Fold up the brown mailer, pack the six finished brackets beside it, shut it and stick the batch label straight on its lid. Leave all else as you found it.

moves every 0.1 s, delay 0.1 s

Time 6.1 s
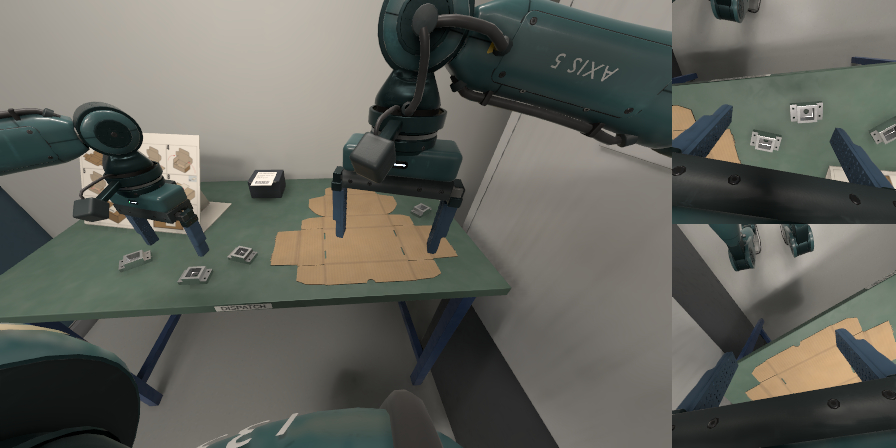C537 R515554304499600500403499525110e584517282 L422580327501600500403501525110e373526269 E515537

hold
E490505
E469518
E447530
E441534
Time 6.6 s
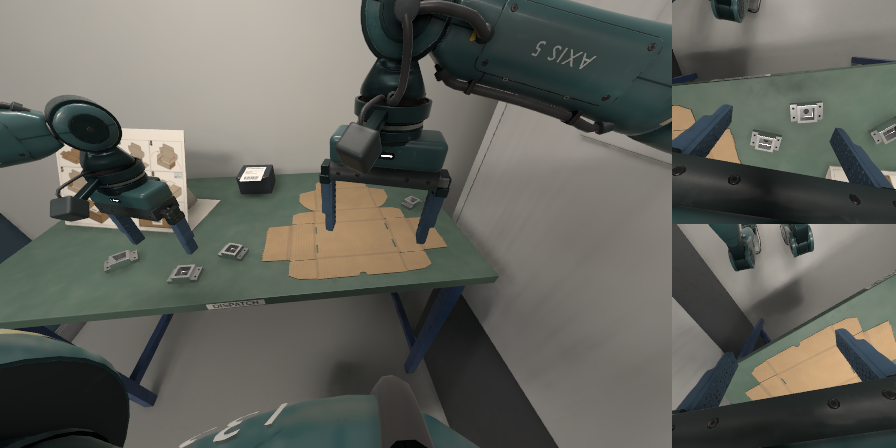C541 R507553306499600500401499515110e578516291 L411578318501600500401501515110e369524256 E509541

E456525
hold
hold
hold
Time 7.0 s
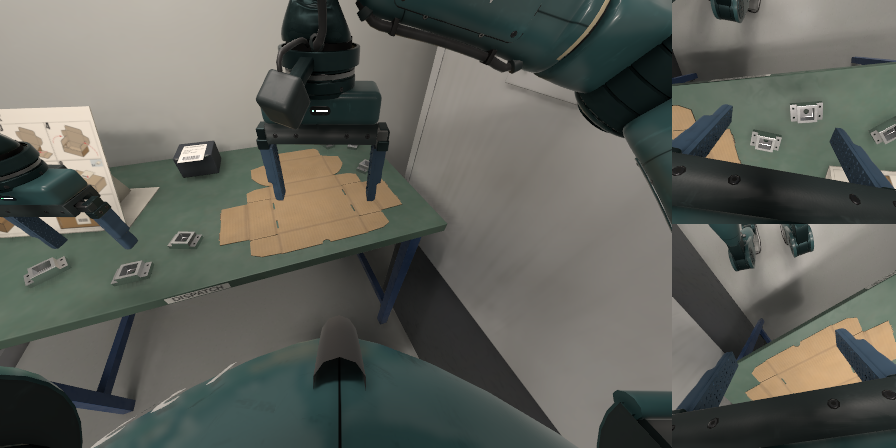C546 R495551307499600500400499500110e567514303 L398576305501600500400501500110e366522237 E500546

hold
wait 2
L500514509502500500460
L501529520504500500460
L502534531505500500460
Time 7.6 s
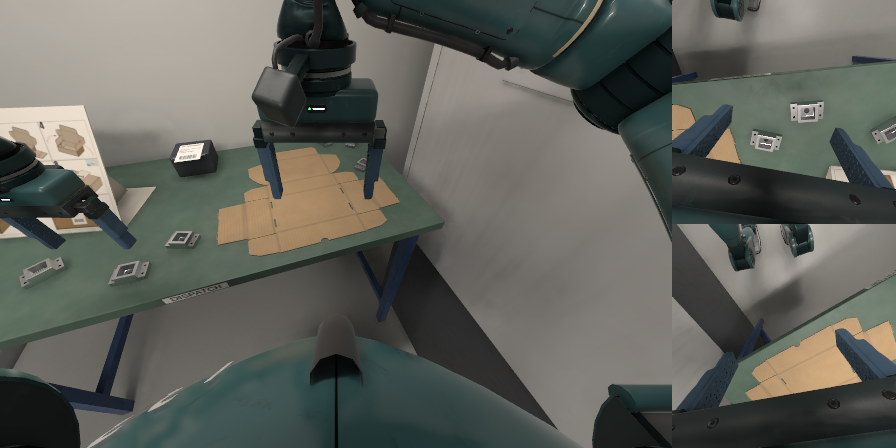C546 R494551307499600500400499500110e567514303 L398580307501600502400501500102e367521239 E500546

L504531540507501500460
L507523547508501500500
L508516551507501500500
L508515549507501500500
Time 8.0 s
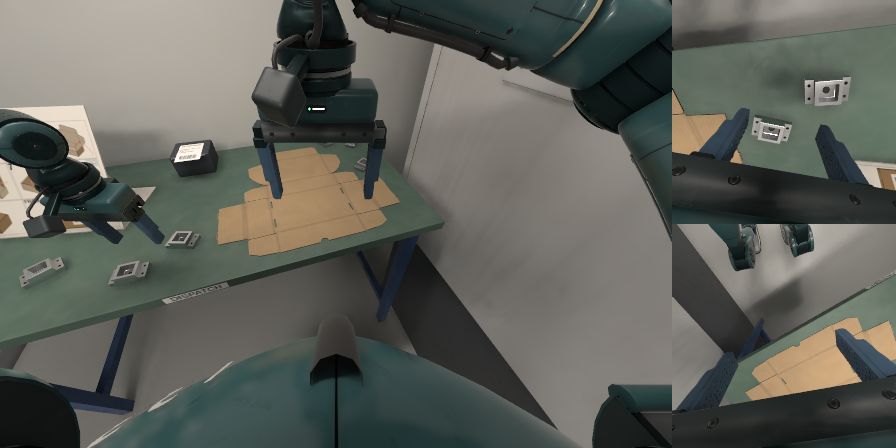C546 R494551307499600500400499500110e567513303 L400592325500599511400500500066e374512256 E500546

L507516540506500500500
L504510523504500500500
L502503509
hold
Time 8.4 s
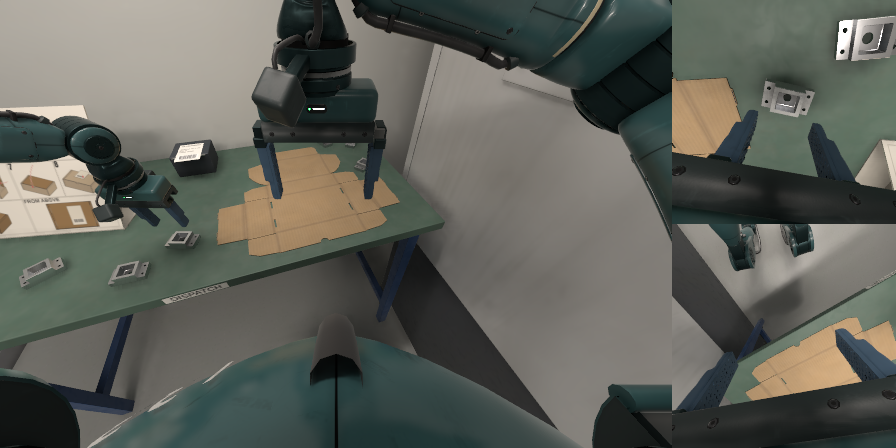C546 R494551307499600500400499500110e567513303 L402598338500599516400499501057e378512265 E500546

hold
L498517499501499499500
L497533497
L498534497500499500500
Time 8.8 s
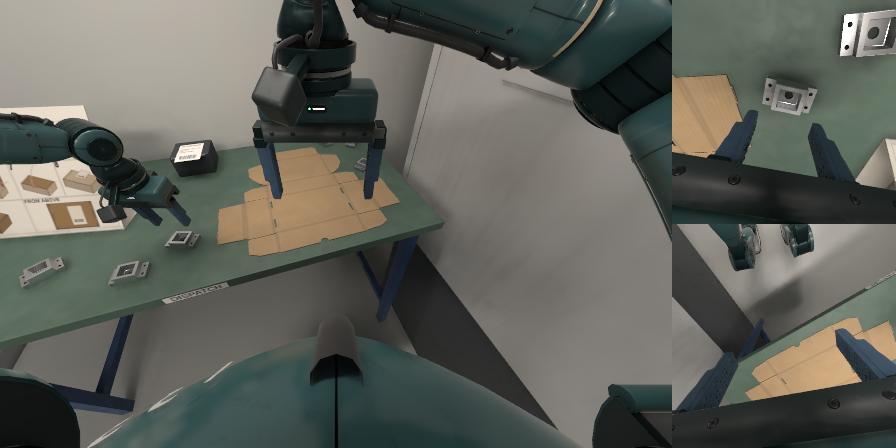C546 R494551307499600500400499500110e567514303 L401603338500598517400500500057e378514267 E500546

L500524499
L500512500
hold
hold
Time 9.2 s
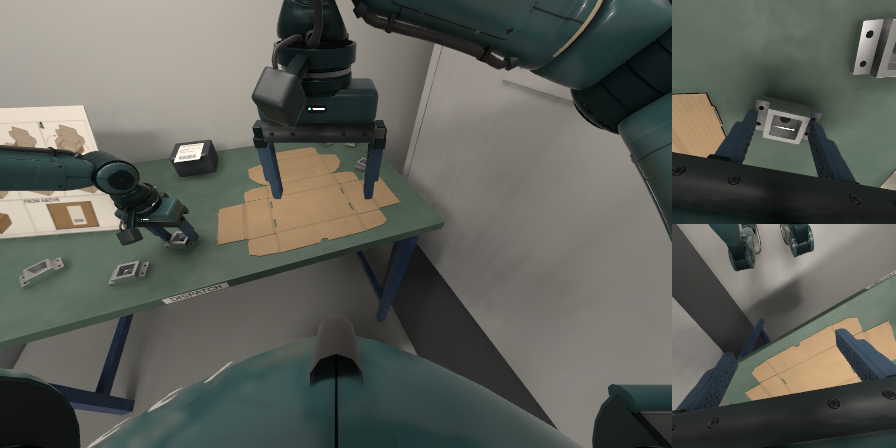C546 R494551307499600500400499500110e567514303 L401612338500598517400500500057e378516269 E500546

L500500500500500500460
L500500500500500500460
L500500500500500500460
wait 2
L500500500500500500460
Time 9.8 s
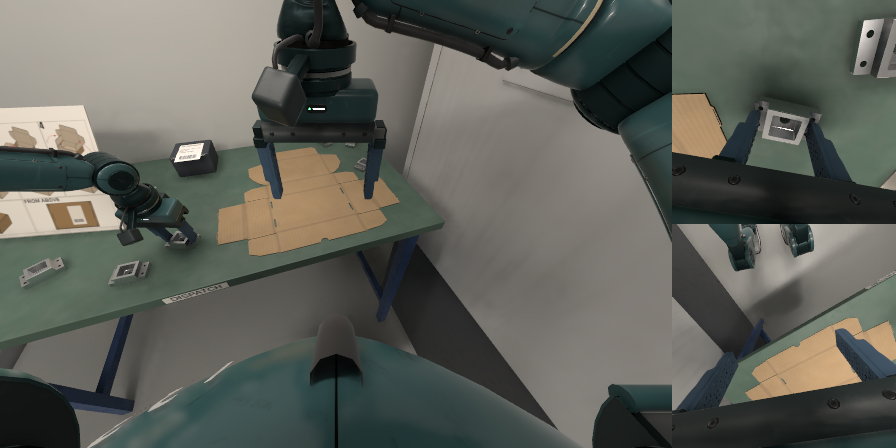C546 R494551307499600500400499500110e567514303 L401612338500598517400500500042e378516269 E500546

L500500500500500500460
L500500500500500500490
L500497500500500500490
L499484500500500500490
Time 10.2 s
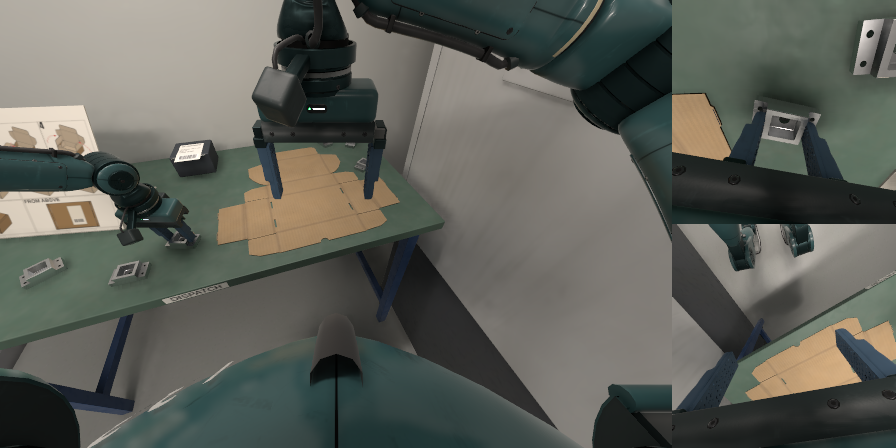C546 R494551307499600500400499500110e567513303 L401611338500598517400500500041e378516269 E500546

L496471499
L483469496500499500500
L467476494
L456487492500498499500
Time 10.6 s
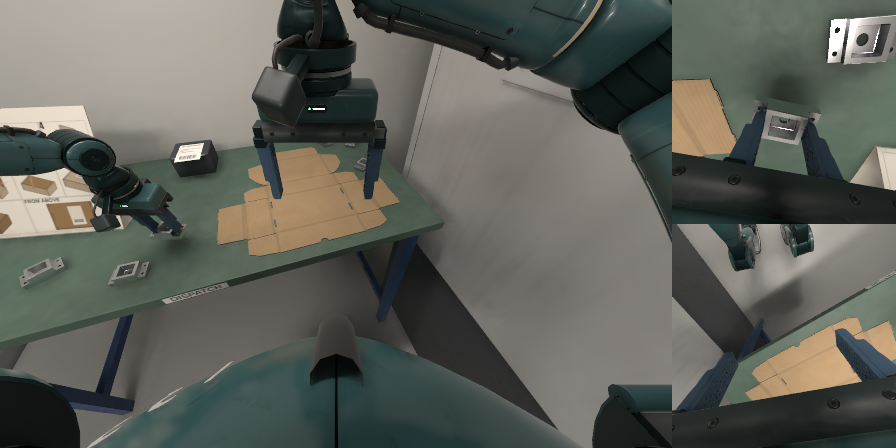C546 R494551307499600500400499500110e567514303 L393599336500598518400500499041e374515260 E500546

L451496491
L450500491500498500500
L450500491500497501500
L451502492500497501500
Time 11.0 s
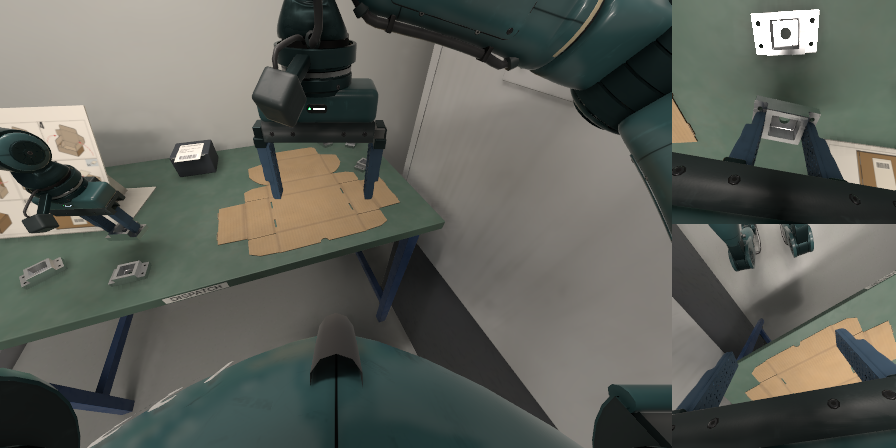C546 R494551307499600500400499500110e567514303 L372598332500598518400501495041e369522250 E500546

L455507492
L469518495500499500500
L483527498
L494526500
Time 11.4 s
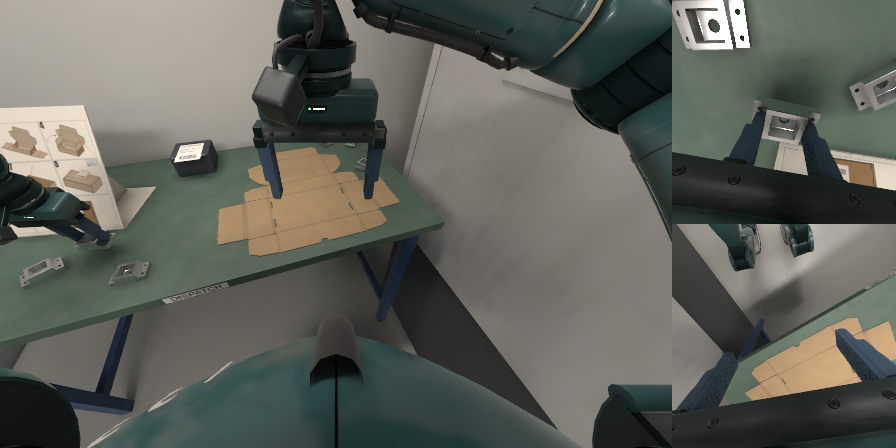C546 R494551307499600500400499500110e567514303 L357606329500598518400501493041e368526250 E500546

L499520500
L500511500
hold
hold
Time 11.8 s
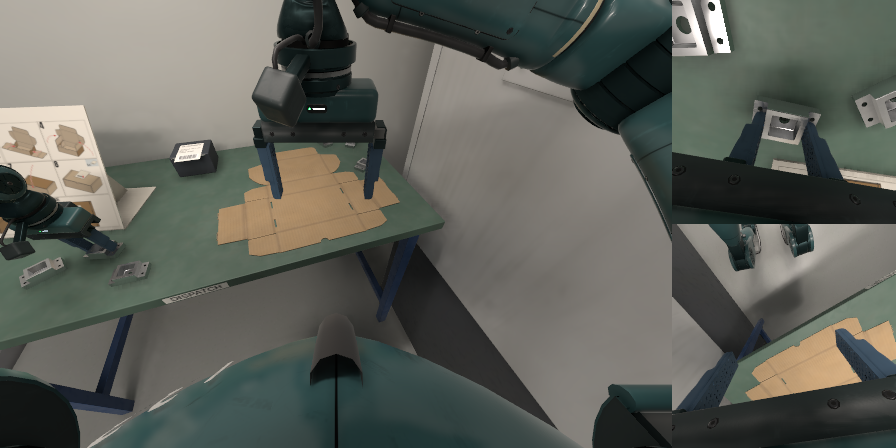C546 R494551307499600500400499500110e567513303 L357611329499598518400500493041e368527251 E500546

hold
L500500500500500500513
hold
hold
hold
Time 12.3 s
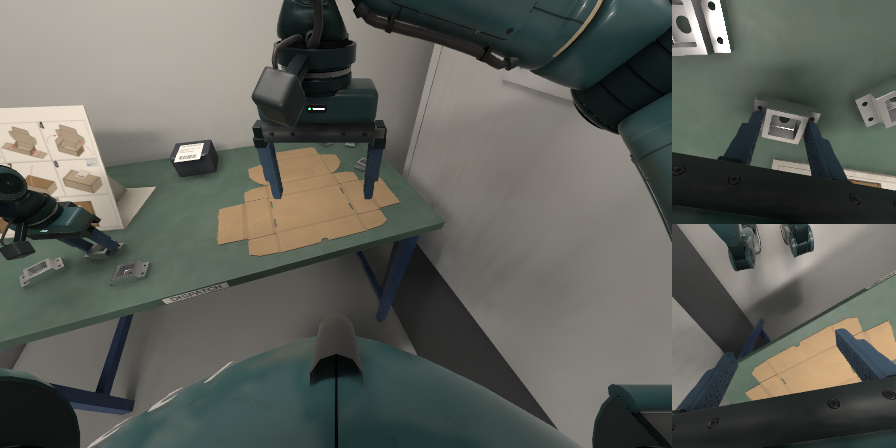C546 R494551307499600500400499500110e567513303 L357611329499598518400500493054e368527251 E500546

L501497500
L502484499499499500500
L504471497497499500500
L514463493497499500500
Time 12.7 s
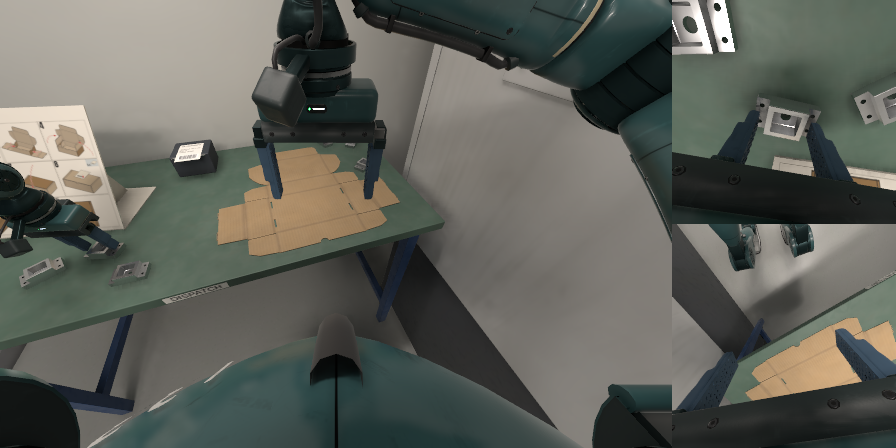C546 R494551307499600500400499500110e567513303 L358607329499599517400500492054e368526250 E500546

L524462488497499500500
L531465484496498500500
L534468483496498500500
L535468483496499499500
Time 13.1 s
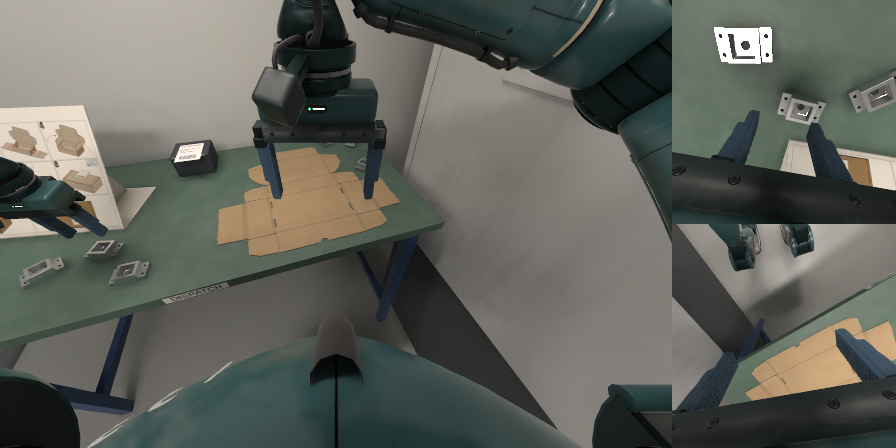C546 R494551307499600500400499500110e567514303 L369591324499599512400500490054e366524243 E500546

L536468483496499499500
L537468482496498500500
L536468482496499500500
L536468483496499499500
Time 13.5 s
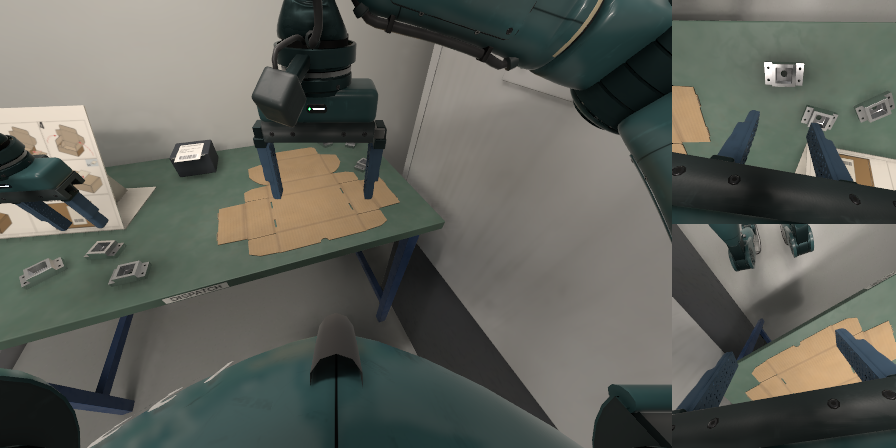C546 R494551307499600500400499500110e567514303 L386574316499600507401500488054e367520240 E500546

L537468483496499499500
L537468483496499499500
L534471485496499499500
L521482490497499499500
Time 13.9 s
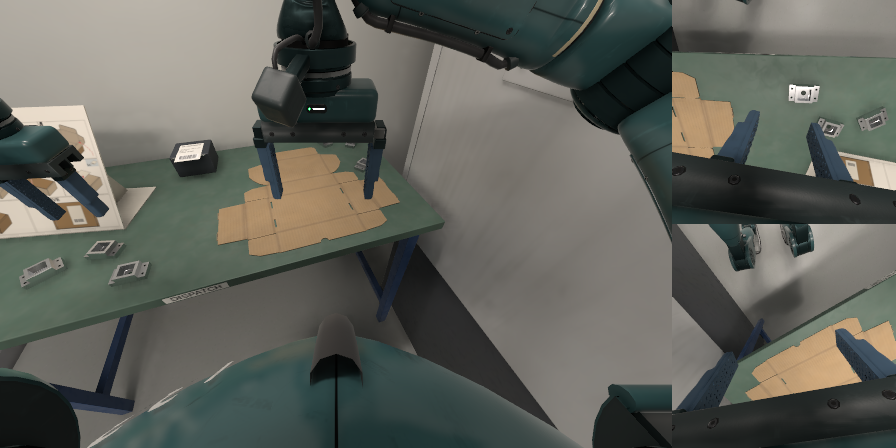C546 R494551307499600500400499500110e567514303 L400562310499600502401500487054e371510240 E500546

L508494497
L501500500
hold
hold
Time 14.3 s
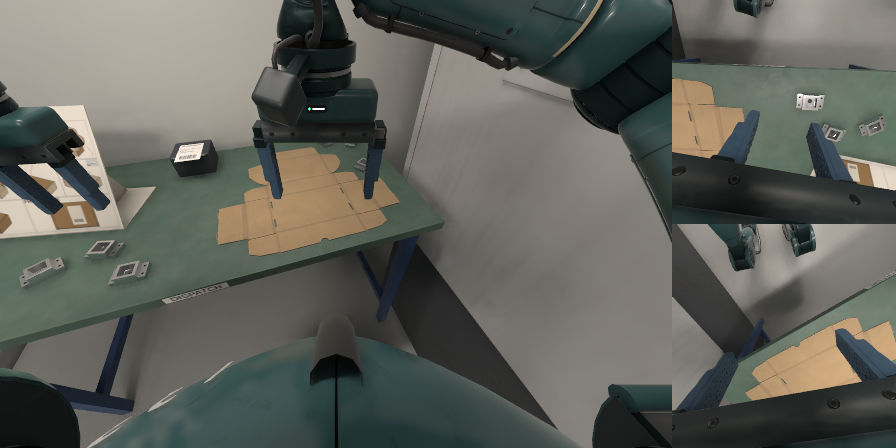C546 R494551307499600500400499500110e567513303 L404559308500600500401500486054e372508240 E500546

B503503502
B508509506
B513516511
B518522515
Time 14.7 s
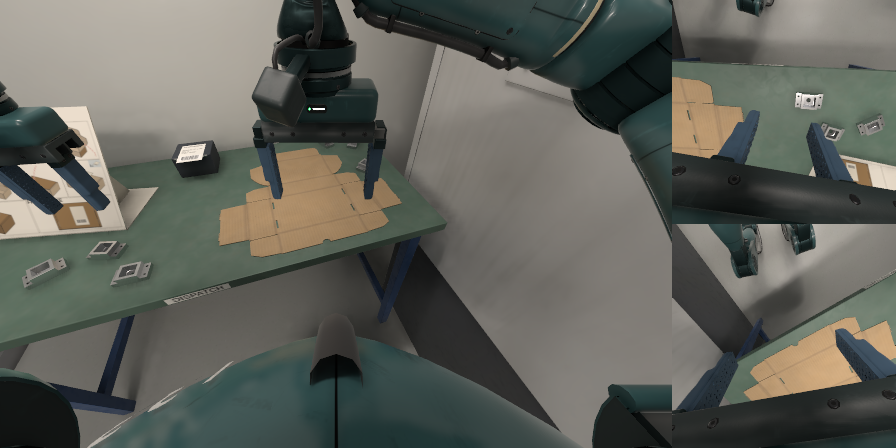C546 R494551307499600500400499500110e565514305 L404559308500600500401500486054e370508241 E500546

B522527518
B525530520
B528533523
B529535524
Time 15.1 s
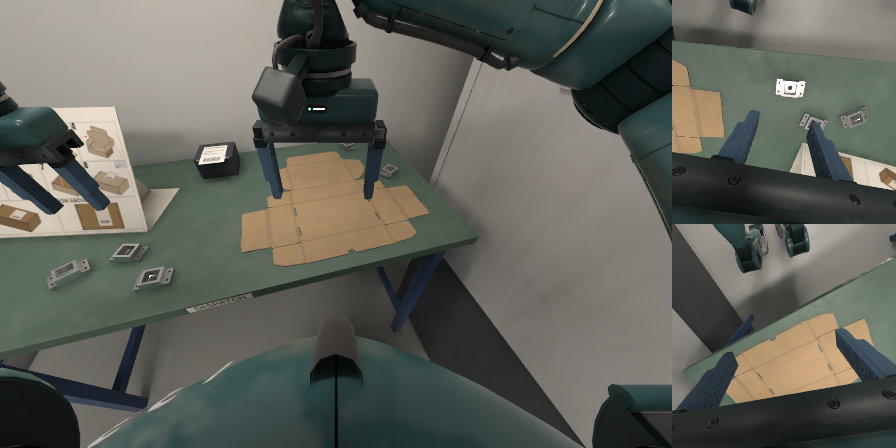C546 R494551307499600500400499500110e564514306 L404559308500600500401500486054e369508241 E500546

B529535524
B528533523
B527532522
B524528519
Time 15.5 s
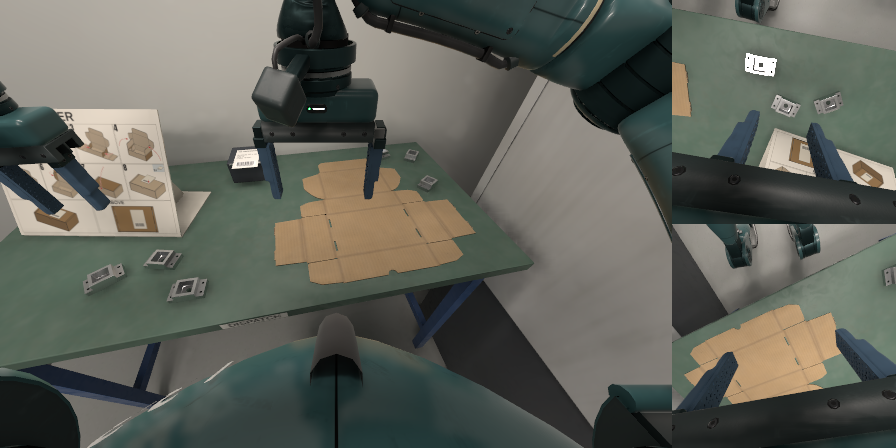C546 R494551307499600500400499500110e567513303 L404559308500600500401500486054e372508240 E500546

B520524516
B515519513
B510513509
B505506505
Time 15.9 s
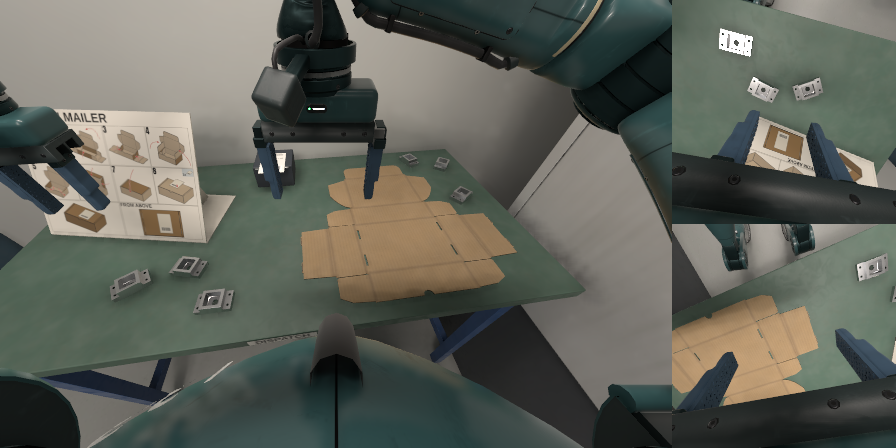C546 R494551307500600500400500500110e567513303 L404559308501600500401501486054e371508240 E500546

hold
hold
hold
hold
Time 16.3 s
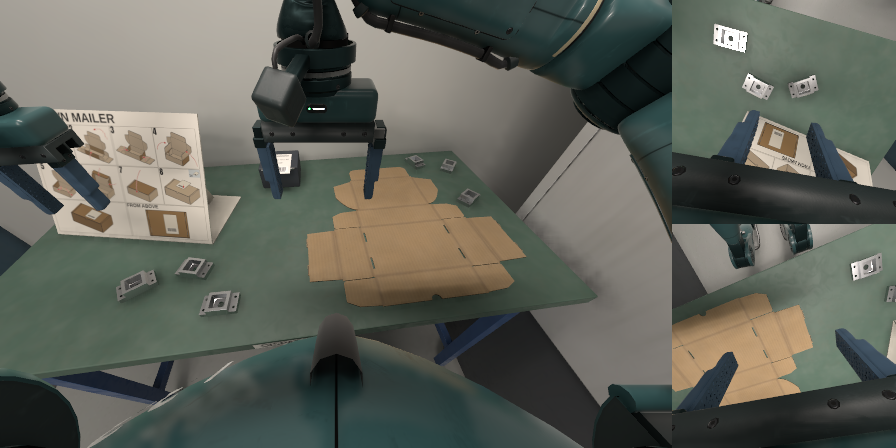C546 R494551307499600500400499500110e567513303 L404559308500600500401500486054e371508240 E500546

hold
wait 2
R499500499499500501500
R497501497498501502500
R495502495496502503500e502501500
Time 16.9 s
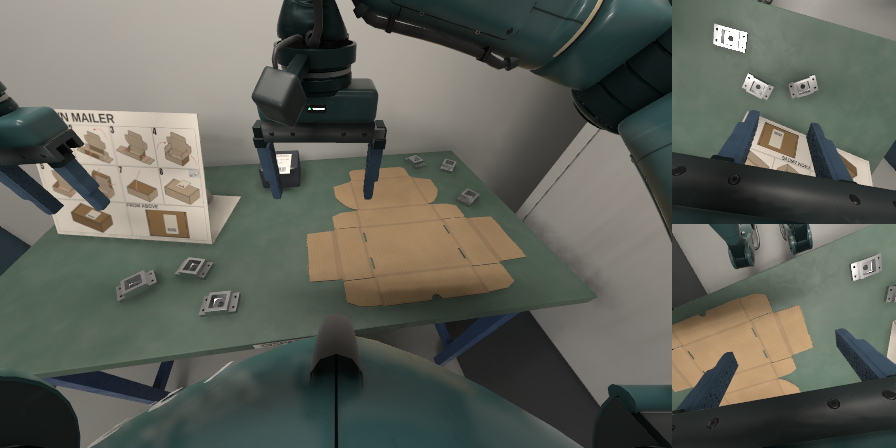C546 R494551307498600499400498500110e567514303 L404559308500600500401500486054e372508240 E500546

R492503493494504505500e503501500
R489503491492505507500e504502500
R486503488490506509500e506503500
R484502486487508511500e506505501
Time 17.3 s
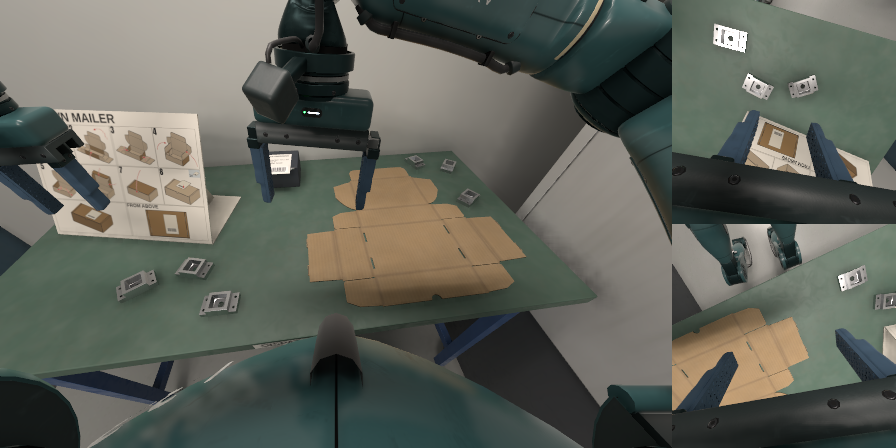C546 R489552302487598488401488508110e569515303 L404559308500600500401500486054e372508240 E500546

R481500484485510512500e507506501
R479496484482512513500e508505500
R477493484480514514500e508506500
R475488486477517514500e508509501
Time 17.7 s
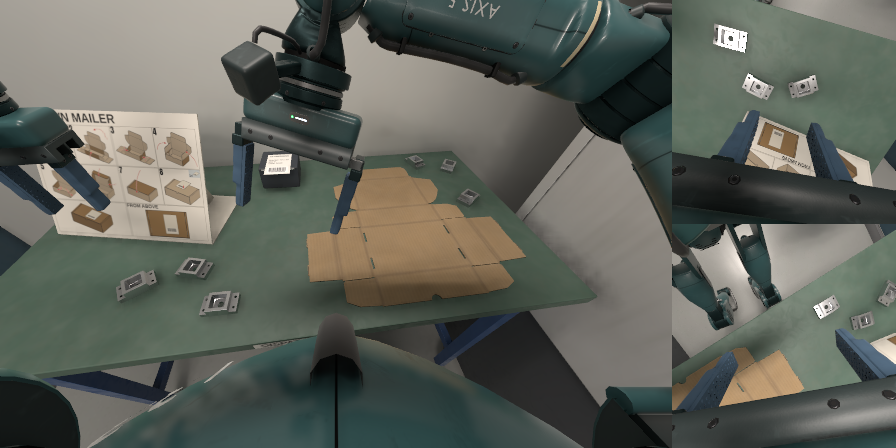C546 R481551296468590470407476527110e572517303 L404559308500600500401500486054e372508240 E500546

R474484489474519515500e509510501
R473479495473521515500e511508500
R473474501470524514500e511507499
R475471510467526514500e512510499
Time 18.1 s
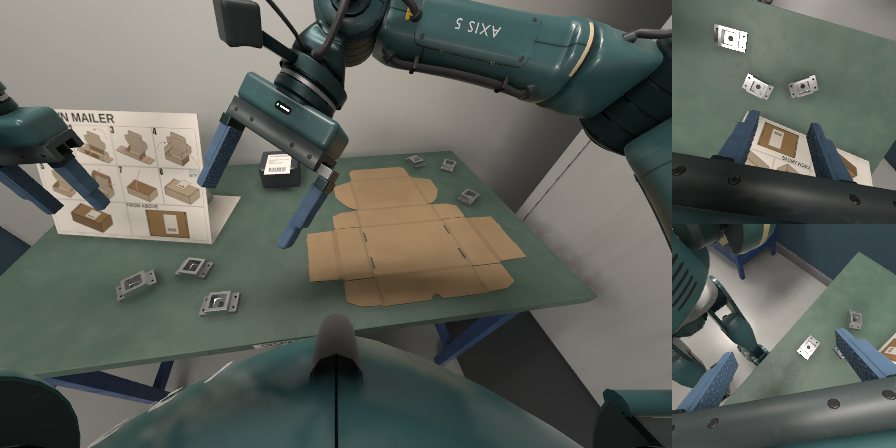C546 R470543293439564453426476563110e576521303 L404559308500600500401500486054e372508240 E500546

R477469521465528513500e513512499
R481470532462530512500e513512499
R486473544460532512500e514511498
R493480555459533511500e515511497
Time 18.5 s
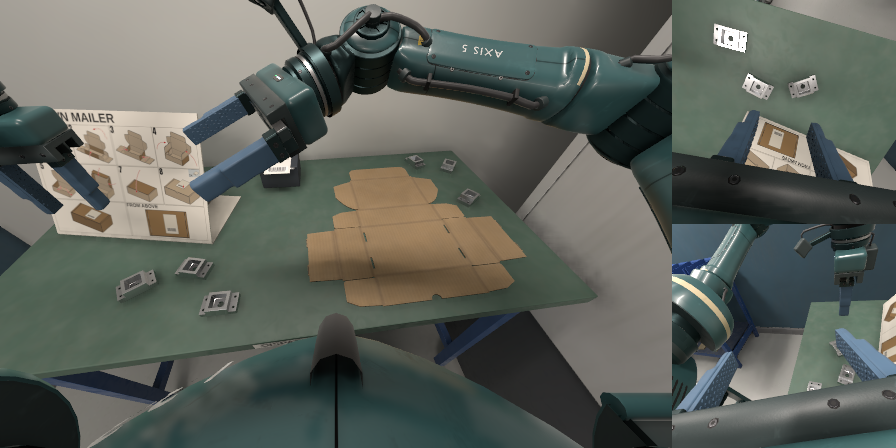C546 R460530304410524463464511593110e582525303 L404559308500600500401500486054e372508240 E500546

R501489565457534509500e514512497
R510500573455535508500e513512497
R519513577455536508500e514512496
R529528577455537507500
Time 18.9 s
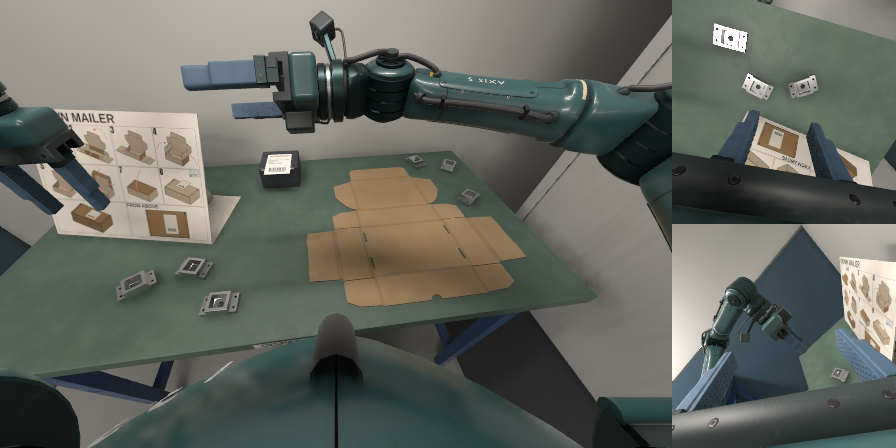C546 R462527333400500508505568573110e587530302 L404559308500600500401500486054e372508240 E500546

R539543573454537505500
R549555565454537504500e513512495
R556566553455538503500e514512494
R563575541456538502500e513511494
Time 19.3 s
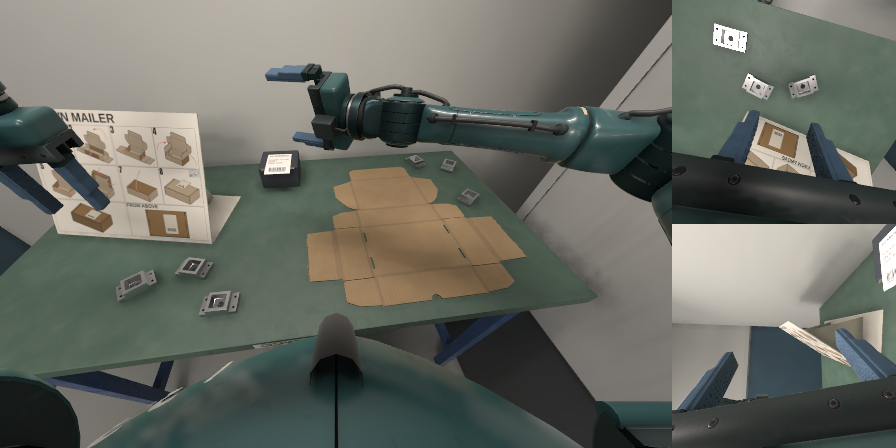C546 R481548363419516556522598503110e593535299 L404559308500600500401500486054e372508240 E500546

R572559538460541505500e513509493
R581538538464544509500e514510492
R584527530467544511500e514508491
R582525518469543512500e512505492
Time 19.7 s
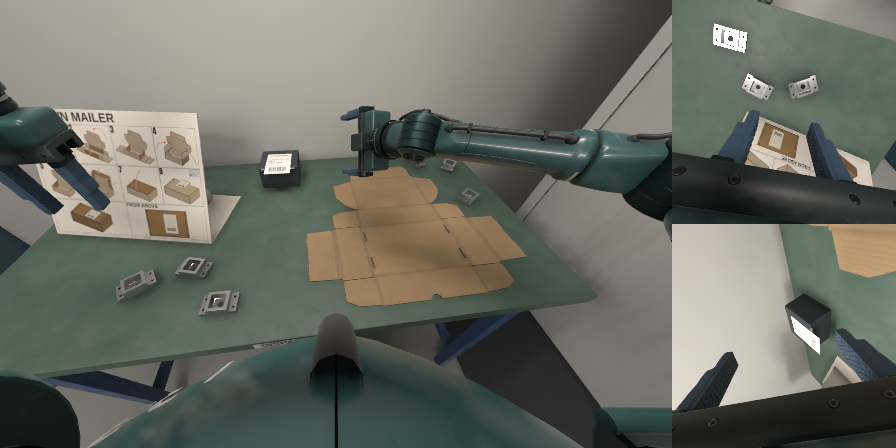C546 R514571380459551576491580441110e599539296 L404559308500600500401500486054e372509240 E500546

R576526504471540511500e512507492
R570524493472538510500e511505493
R563523485474536509500e510506492
R554520479475533509500e509505493
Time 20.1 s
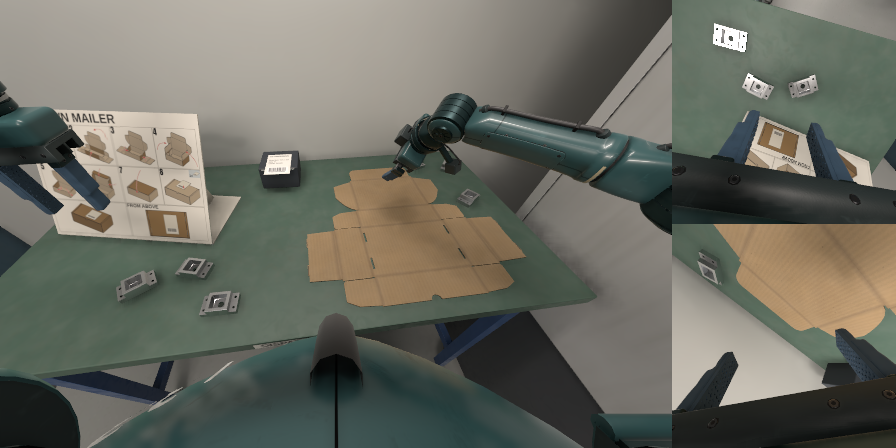C546 R547582380491578562440545434110e604542292 L404559308500600500401500486054e372508240 E500546

R546516474477529508500e509503493
R539512472479526506500e507504494
R534508472480523505500e507505493
R527506473482520505500
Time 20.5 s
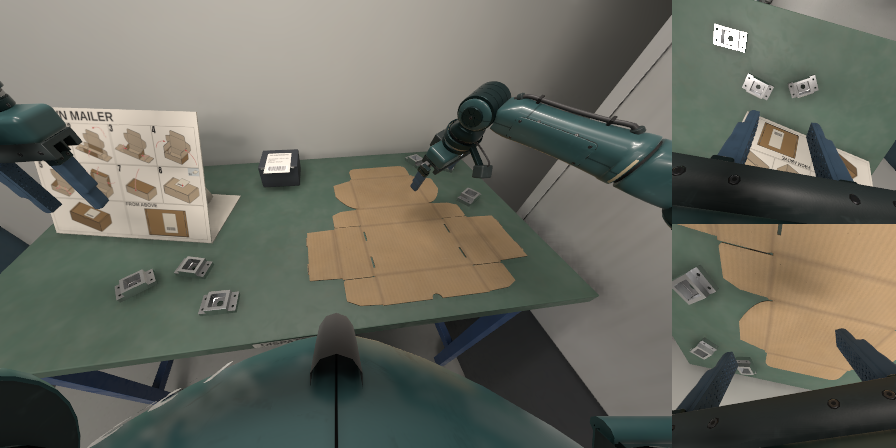C546 R566589368502595533412517456110e608544289 L404559308500600500401500486054e372508240 E500546

R522504475484517504500
R517502478486514503500
R514500481488512503500
R511500484491510502500
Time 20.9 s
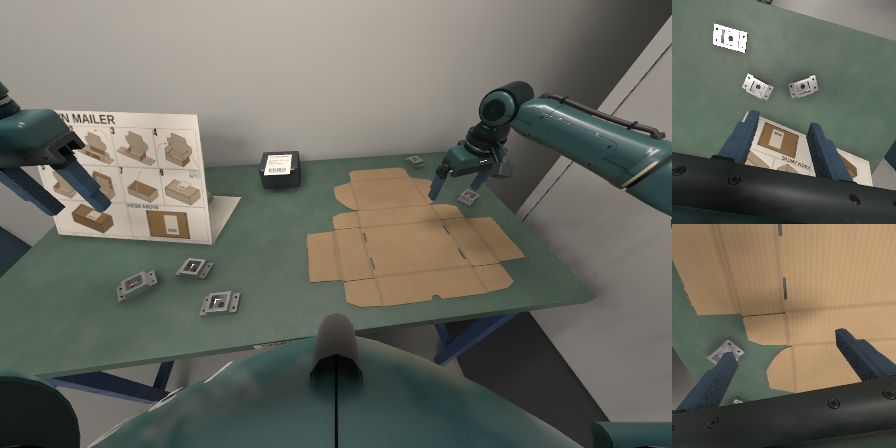C546 R575591357501600509403504477110e611545286 L404560308500600500401500486054e371509240 E500546

R508500488493506501500
R504500492495504501500e500505500
R502499497e500504500
R501500499
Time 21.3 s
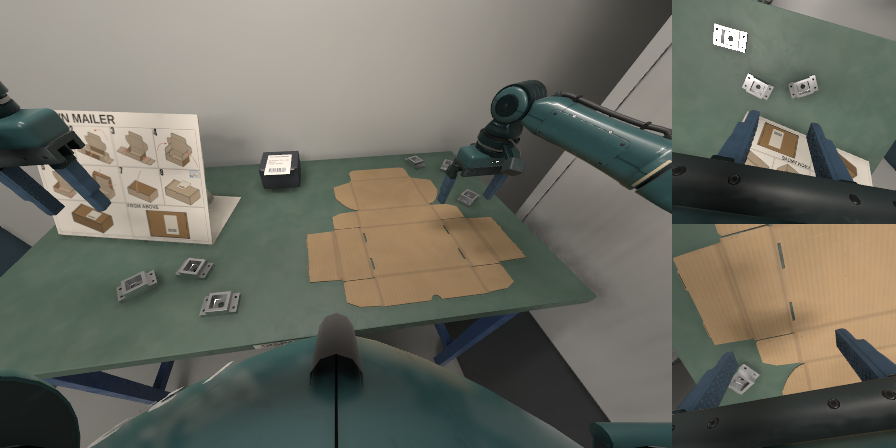C546 R578590352500600500401500486110e611545286 L404559308500600500401500486054e372508240 E500546

hold
hold
hold
hold
L499501499500499498500
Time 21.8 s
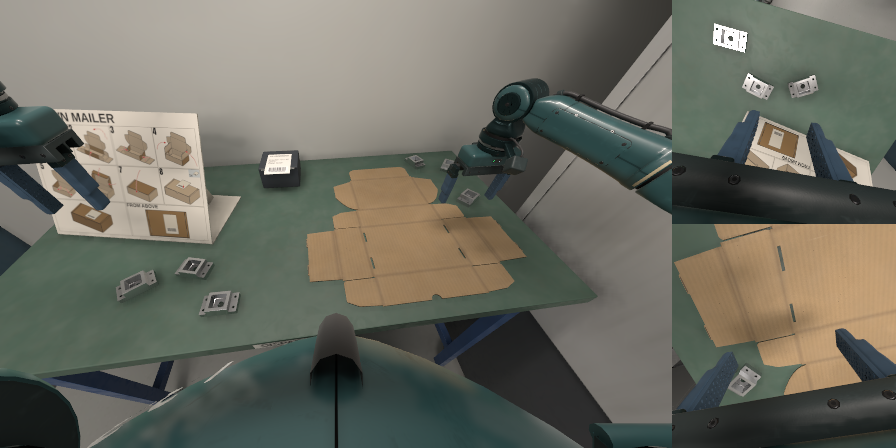C546 R578590352500600500401500486110e611545286 L404559308500600500401500486054e372508240 E500546

L498503499501497497500
L498504498501495495500
L498506498501494493500e494513493
L498508498501493491500e493517492
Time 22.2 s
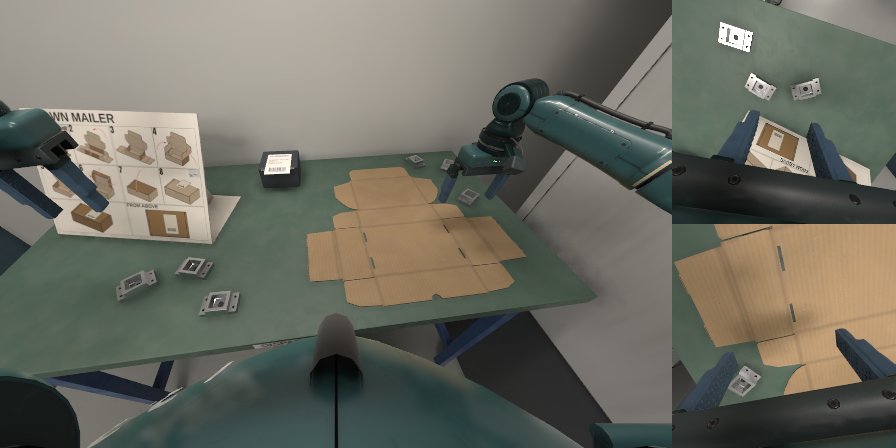C546 R578590352500600500401500486110e611545286 L403561308508600502402508480054e369513238 E500546

L500509498501492490500e492521492
L502511499501492488500e492526493
L506513500500492486500e492531494
L510514502500492484500e493535497
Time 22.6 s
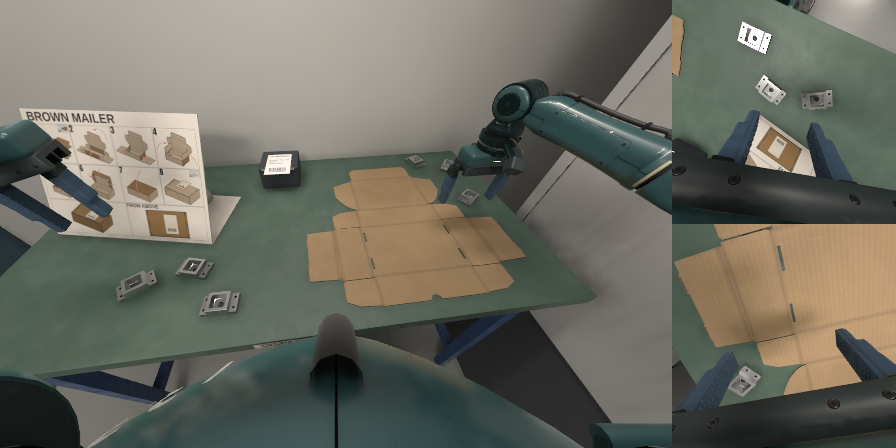C546 R578590352500600500401500486110e611545286 L404565307526597505409526468054e366525235 E500546

L516515504499493483500
L523514506499495482500
L529513509498496481500e499545512
L537511511497498481500e503547519
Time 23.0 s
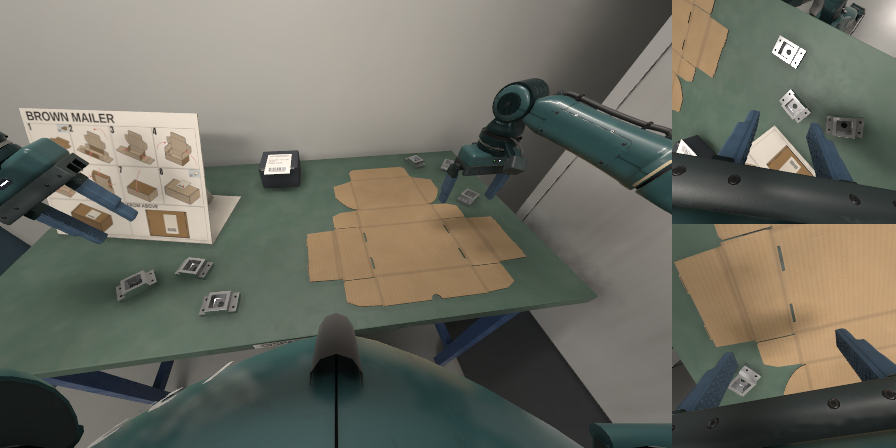C546 R578591352500600500401500486110e611545286 L414572310551586506423549460054e364543237 E500546

L545507512497501481500e507543525
L553503512496503481500e511540531
L557499511496505483500e516534537
L560496509495508487500e520529542
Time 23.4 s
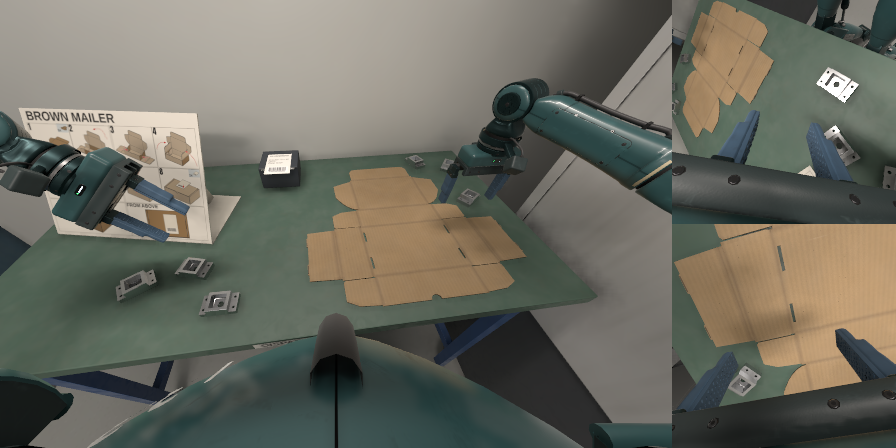C546 R578590352500600500401500486110e611545286 L437573315572569499437566459054e369561251 E500546

L561494507495510491500e523519546
L561493505496510495500e525510547
L558494503496510499500e527501547
L554496501497510503500e528494545
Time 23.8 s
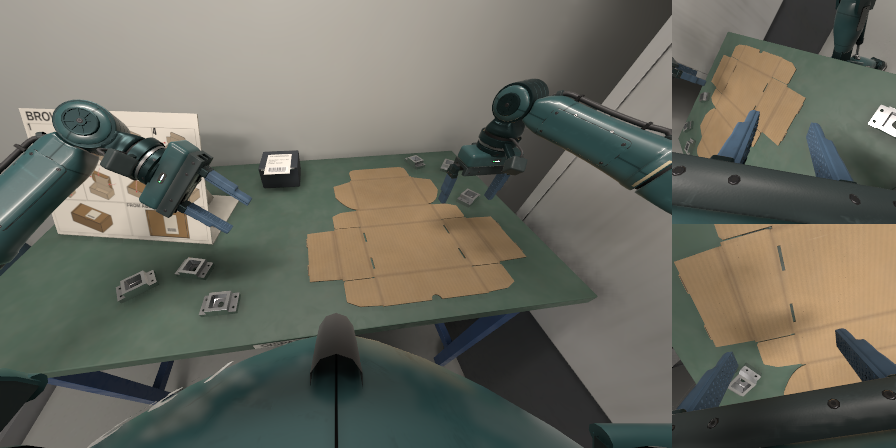C546 R578590352500600500401500486110e611545286 L464570317576562482436568464054e380566272 E500546

L550498500499509507500e528486542
L545501498500508510500e529481539
L541503497502507513500e530476536
L536504497503506515500e530471532
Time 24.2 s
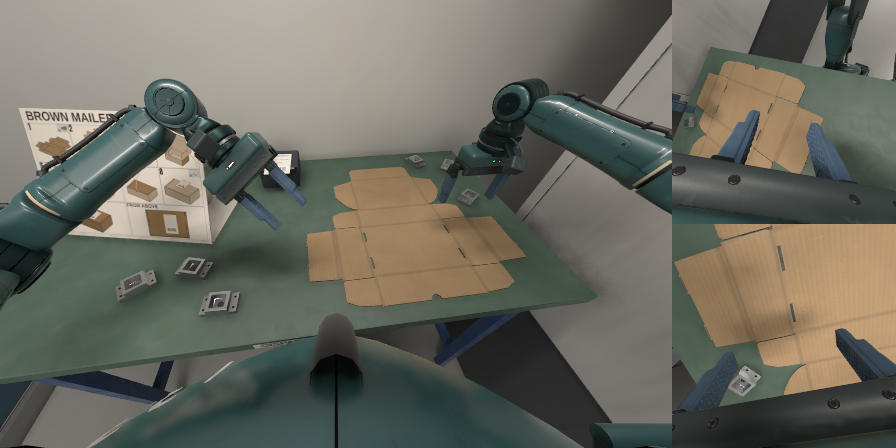C546 R578590352500600500401500486110e611545286 L487571316560575472420555475054e394558290 E500546

L531505497504505516500e529468527
L525507498506504517500e530467523
L521508500507503517500e529465519
L516507502508502516500e527464514
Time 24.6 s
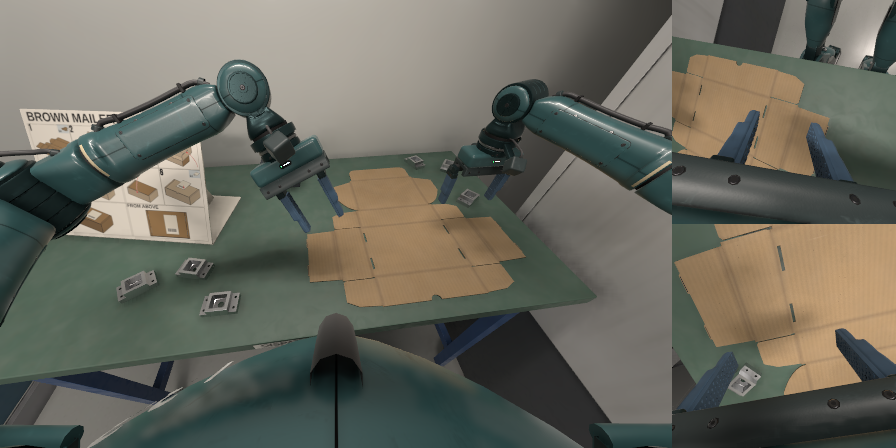C546 R578591352500600500401500486110e611545286 L497574315537590476407534484054e407543301 E500546

L511507503509501516500e525466510
L507506505509500515500e524468507
L504505506508499514500e521472504
L501504507508499513500e520474502
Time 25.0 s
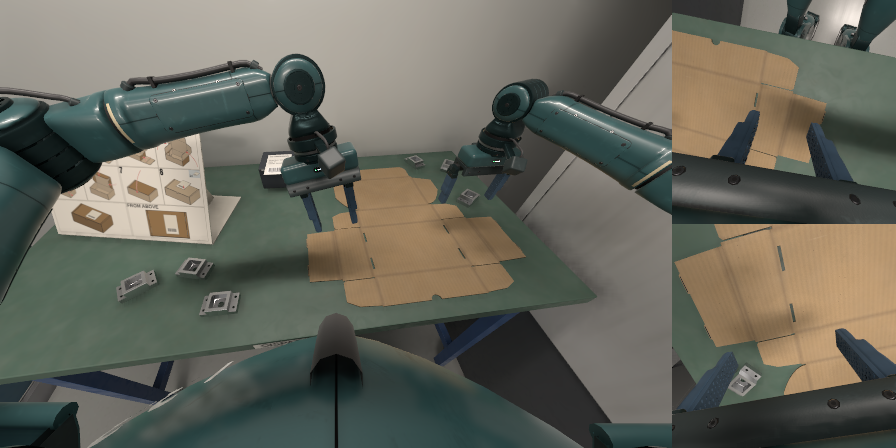C546 R578590352500600500401500486110e611545286 L500577317518597486402516487054e418529304 E500546

L499502507508499511500e517476500
L499501506507499509500e514480499
L499501506506499507500e511485499
L499500505505499505500e508489499
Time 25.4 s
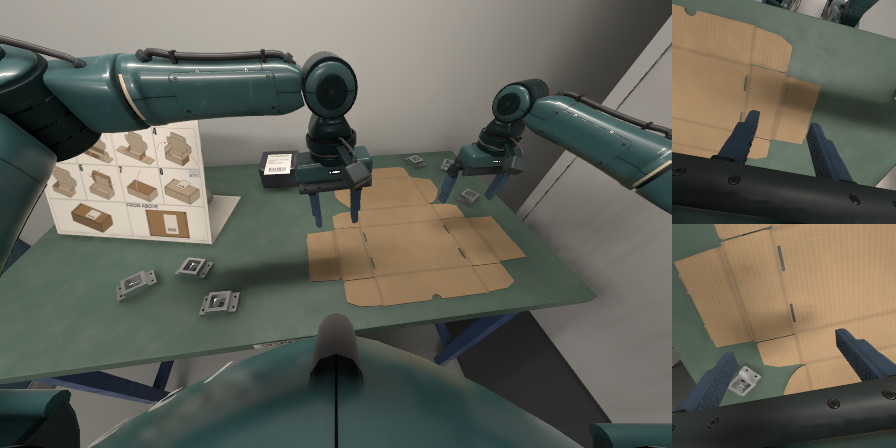C546 R578590352500600500401500486110e611545286 L499578320502600498401502486054e424520304 E500546

L499500503503499503500e505493499
L499500501501500502500
hold
hold
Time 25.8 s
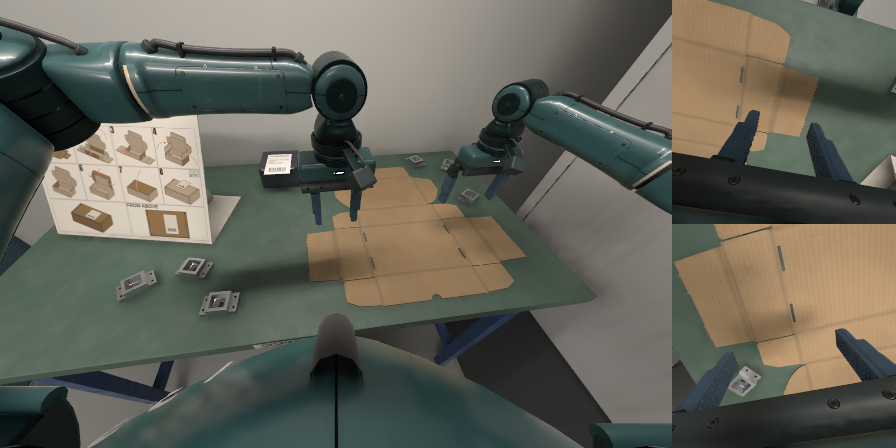C546 R578590352500600500401500486110e611545286 L499578321500600500401500486054e426518304 E500546

L500500500
hold
R497503499500500500460 L505505506500500500460
R490510498500500500460 L516515518500500500460
R486515498499500499460 L526523528500500500460
R486515499499500499460 L528525531500500500460
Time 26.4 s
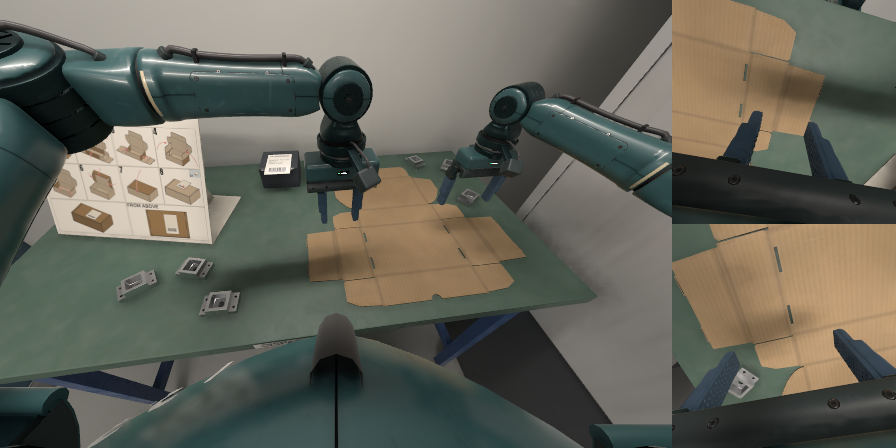C546 R575593352500600500401500486097e610547287 L504582326500600500401500486039e434522306 E500546

R489510499500500500460 L527524529500500500466
R495505499500500500460 L526523528
R499501499500500500460 L523520526
R500500500500500500460 L519517522
